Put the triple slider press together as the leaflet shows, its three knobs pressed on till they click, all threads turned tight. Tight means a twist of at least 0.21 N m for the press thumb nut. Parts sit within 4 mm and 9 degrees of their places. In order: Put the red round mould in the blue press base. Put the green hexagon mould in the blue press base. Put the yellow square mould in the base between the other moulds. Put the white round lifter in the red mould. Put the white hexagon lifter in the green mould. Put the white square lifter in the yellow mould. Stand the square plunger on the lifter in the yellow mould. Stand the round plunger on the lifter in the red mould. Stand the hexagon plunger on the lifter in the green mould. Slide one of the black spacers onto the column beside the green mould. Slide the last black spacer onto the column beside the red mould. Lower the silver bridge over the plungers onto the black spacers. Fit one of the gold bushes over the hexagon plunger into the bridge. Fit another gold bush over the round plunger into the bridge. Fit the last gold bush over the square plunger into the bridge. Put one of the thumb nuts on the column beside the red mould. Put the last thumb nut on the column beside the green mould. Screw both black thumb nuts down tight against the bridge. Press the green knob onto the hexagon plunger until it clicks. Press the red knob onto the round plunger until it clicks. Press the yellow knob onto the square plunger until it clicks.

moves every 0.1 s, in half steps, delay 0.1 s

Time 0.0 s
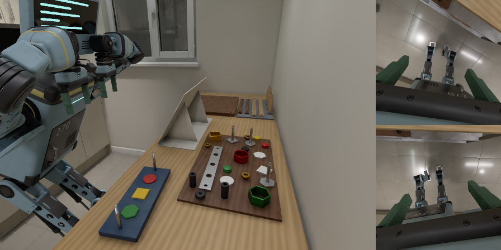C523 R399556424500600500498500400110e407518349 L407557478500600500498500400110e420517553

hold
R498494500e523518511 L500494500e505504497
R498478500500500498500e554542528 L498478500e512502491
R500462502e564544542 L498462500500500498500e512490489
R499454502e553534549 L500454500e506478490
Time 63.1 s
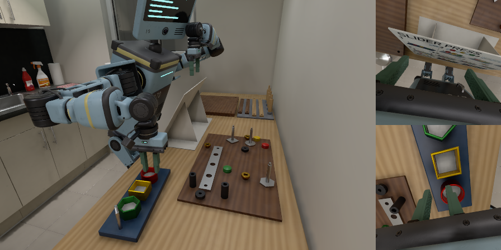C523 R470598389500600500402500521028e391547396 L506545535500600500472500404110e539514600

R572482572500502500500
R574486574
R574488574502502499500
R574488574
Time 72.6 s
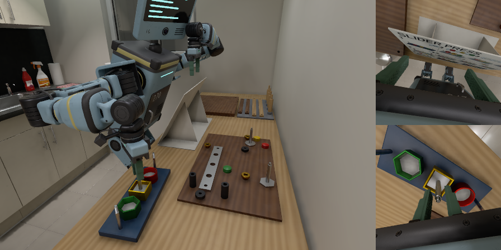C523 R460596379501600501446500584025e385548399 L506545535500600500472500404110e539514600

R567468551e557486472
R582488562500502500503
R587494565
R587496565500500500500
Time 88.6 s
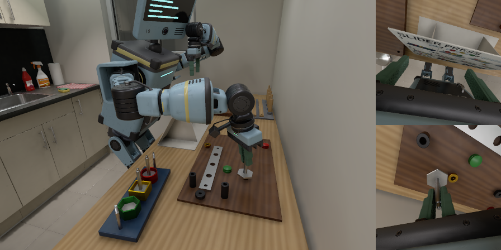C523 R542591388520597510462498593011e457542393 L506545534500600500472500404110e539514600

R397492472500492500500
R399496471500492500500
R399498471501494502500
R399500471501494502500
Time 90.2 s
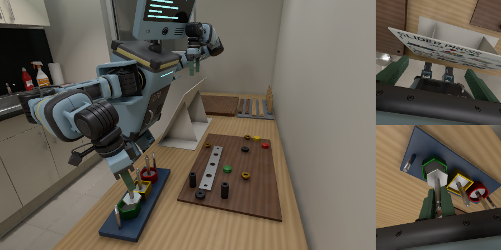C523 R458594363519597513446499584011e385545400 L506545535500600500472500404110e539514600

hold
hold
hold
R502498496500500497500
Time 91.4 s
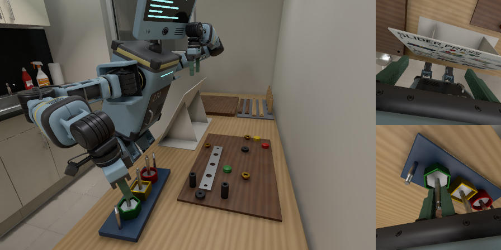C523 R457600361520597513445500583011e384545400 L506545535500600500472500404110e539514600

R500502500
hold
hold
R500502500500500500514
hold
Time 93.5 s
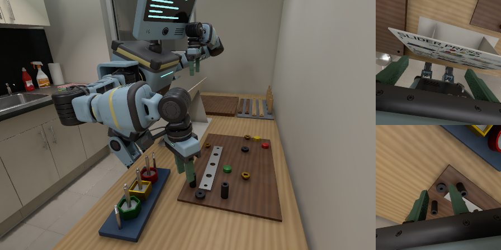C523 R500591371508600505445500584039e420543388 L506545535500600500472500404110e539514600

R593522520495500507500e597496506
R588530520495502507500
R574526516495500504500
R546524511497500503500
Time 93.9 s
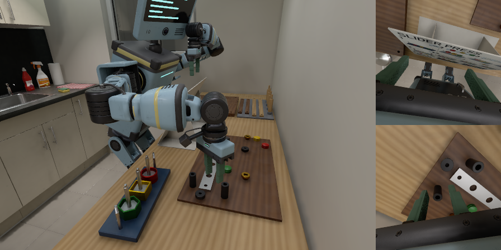C523 R520597376502600502446499584039e443543389 L506545535500600500472500404110e539514600

R524518506
R507508502
hold
R500500500
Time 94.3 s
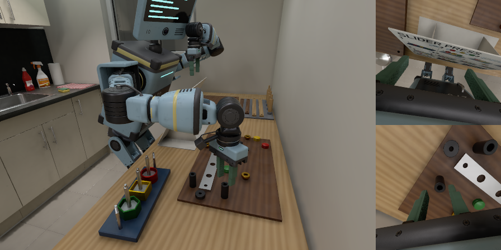C523 R527600378501600501446500584039e450544391 L506545535500600500472500404110e539514600

hold
R501506502
R498516504
R498526504
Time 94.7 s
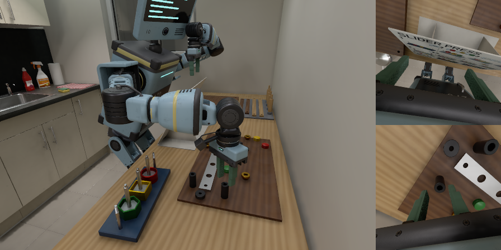C523 R527601378501600501446500584039e450544391 L506545535500600500472500404110e539514600

R500530503
R500530503
R500526500
R500520500
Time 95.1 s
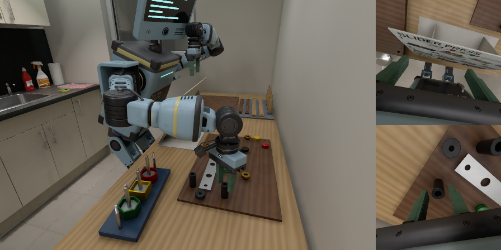C523 R527608379501600501446500584039e450546391 L506545535500600500472500404110e539514600

R500514500
R500510500
R500506500
hold
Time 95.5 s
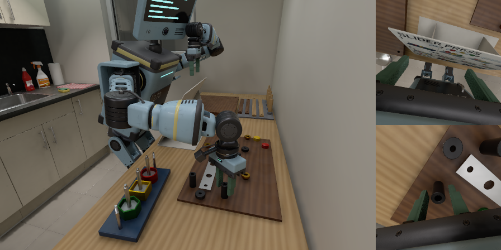C523 R527611379501600501446500584039e450547391 L506545535500600500472500404110e539514600

hold
R500500500500498500479
hold
hold
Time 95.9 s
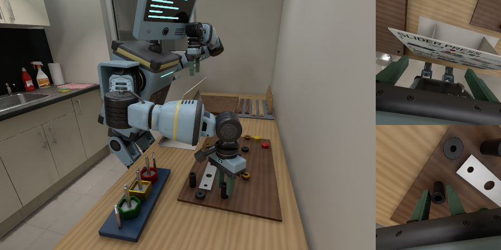C523 R527611379501600501445500584024e450547391 L506545535500600500472500404110e539514600

hold
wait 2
R500484500
R496466498
R475446490500498500500
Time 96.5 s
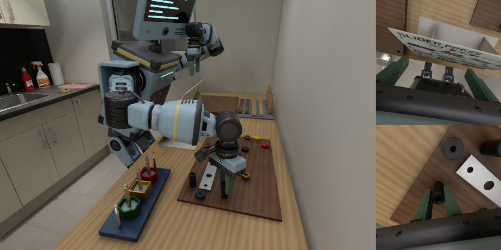C523 R527610379501600501445500584023e450547391 L506545534500600500472500404110e539514600

R449434480501496502500
R428440472501494502500
R415454465500492500500
R408464463500490500500
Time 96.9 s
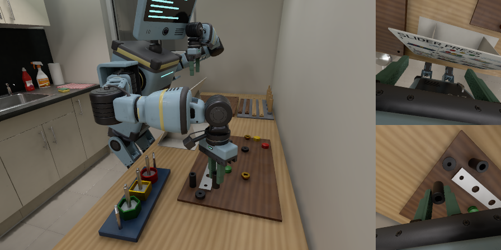C523 R517597375501600501443500582023e440543389 L506545535500600500472500404110e539514600

R404470461501490502500
R405476460501490502500
R404482461501488502500
R402484460501488502500
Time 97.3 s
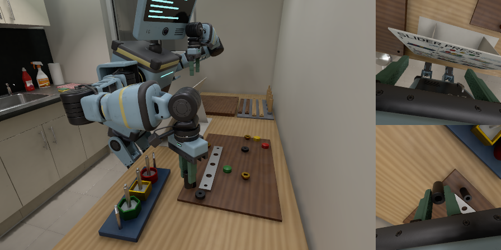C523 R496590366501600501437500577023e422543388 L506545535500600500472500404110e539514600

R401486458500490500500
R402490460500490500500
R402494460500490500500
R402498460501492502500e443508517
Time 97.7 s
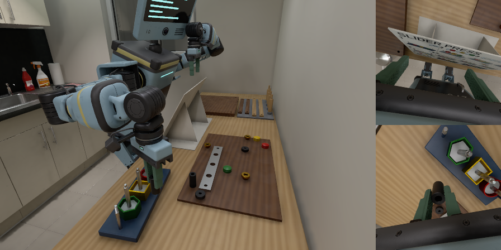C523 R475587357501600501430500572023e405543391 L506545535500600500472500404110e539514600

R411502463501492502500e451514516
R434504472
R457506481498498501500
R479506491
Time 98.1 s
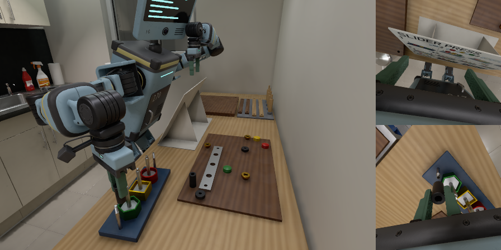C523 R456587349501600502426500568023e394545395 L506545534501600500472500404110e539513600

hold
R500500500
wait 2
R502500499
R503500495499500498500
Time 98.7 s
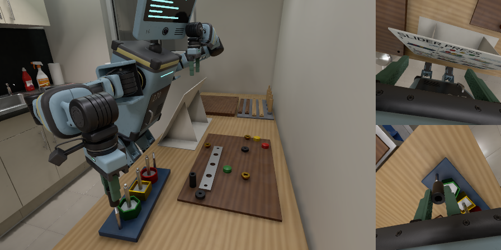C523 R453588348501600501426500567023e393545395 L506545535500600500472500404110e539514600

R502506496
R500510500
R500514500
R500516500
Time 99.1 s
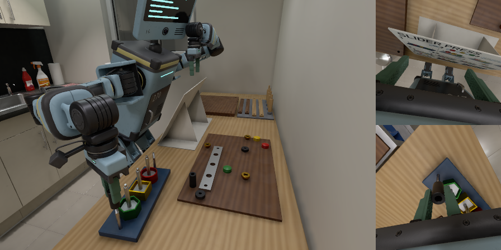C523 R454589347501600501426500567023e393545395 L506545535500600500472500404110e539514600

R500524500
R500530500
R500536500
R500540500
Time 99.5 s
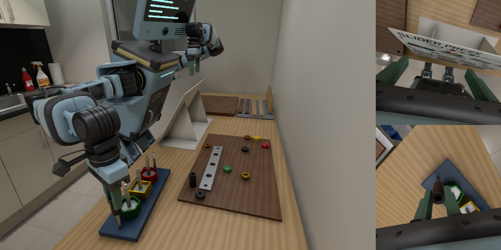C523 R454595347501600501426500568023e393545395 L506545535500600500472500404110e539514600

R500542500
R500542500
R500536500
R500528500
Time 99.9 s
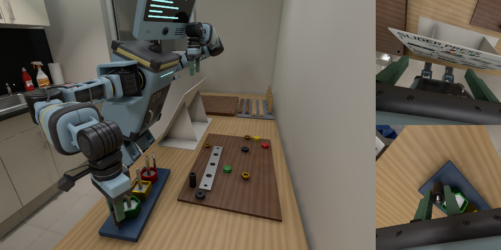C523 R454604347501600501426500568023e393545395 L506545535500600500472500404110e539514600

R500520500
R500514500
R500508500
hold
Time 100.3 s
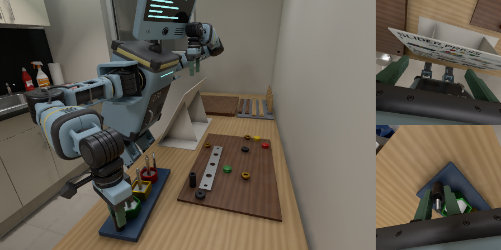C523 R454608347501600501426500568023e393545395 L506545535500600500472500404110e539514600

hold
R500500500
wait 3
R500500500500500500516
hold
hold
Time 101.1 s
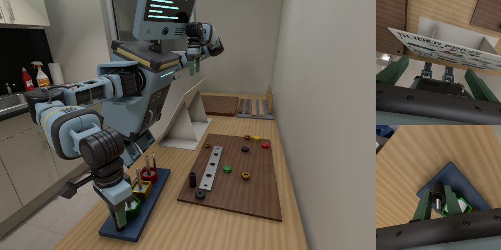C523 R454608347501600501426501568033e393545395 L506545535500600500472500404110e539514600

hold
R500496500
R500482500
R500462500
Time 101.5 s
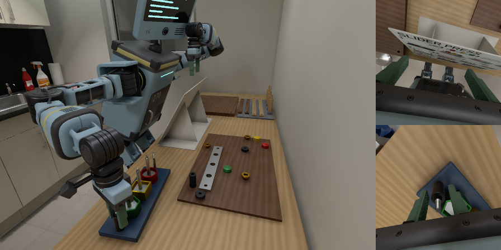C523 R454607347501600501426500568039e393545395 L506545535500600500472500404110e539514600

R500436500
R501416502
R503408503
R516420513
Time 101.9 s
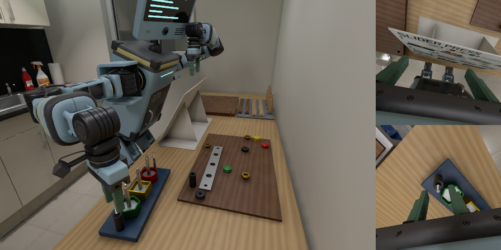C523 R454592347501600500426501567039e392544396 L506545535500600500472500404110e539514600

R544454536e521504490
R566486559
R576504567
R576512567
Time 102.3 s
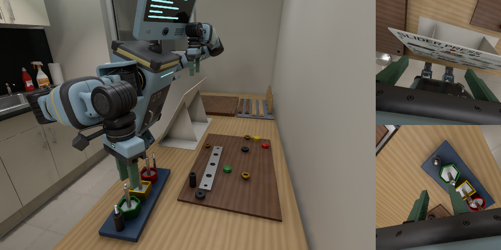C523 R464584357501600500426501567039e396544394 L506545535500600500472500404110e539514600

R573516567
R572518565
R573522564
R573526564
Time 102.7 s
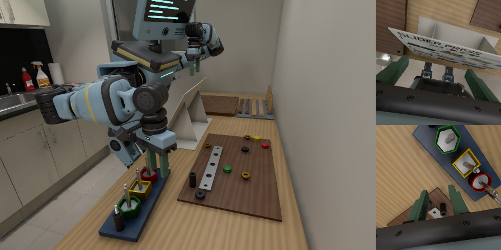C523 R480587371501600500426500567039e404543391 L506545535500600500472500404110e539514600

R572530565
R568532561500502497500
R562538557
R552540548500500500500e547500494
